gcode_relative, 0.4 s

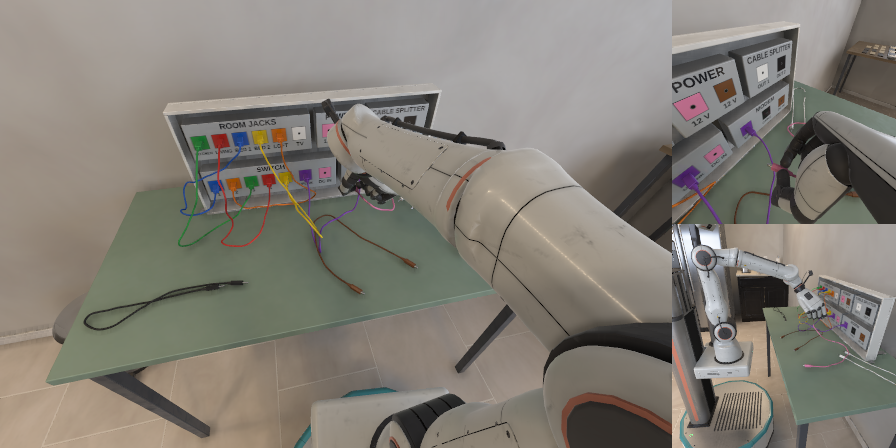R 593 44 142, 38 33 -86, 43 -89 -15, 0, tips 24 53 155, 26 78 157, 10 64 89, -14 61 79, -32 60 72. Base. Camera 22 148 583, 71 -7 -70, -10 -100 0

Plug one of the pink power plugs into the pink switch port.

G91 G1 X43.6 Y41.3 Z-31.0 A1.3 B2.0 C-12.5 S0.0
